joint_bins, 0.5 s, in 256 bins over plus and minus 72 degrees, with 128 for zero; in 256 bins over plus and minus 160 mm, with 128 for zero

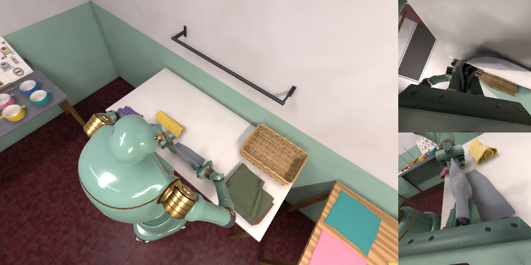R joints 29 40 -71 80 -58 48 -114, 339 -79 49, -1 92 -39, 98 -7 -17, 18. L joints 28 41 -72 82 -57 45 -112, 332 77 49, 0 -92 -40, 98 8 -18, 17. Torso joints 427. Base. Camera -58 -362 1288, 42 29 -86, 64 -76 6

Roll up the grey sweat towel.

131 131 123 133 132 124 161 28 132 131 122 133 132 123 163 27 128 128 128 128
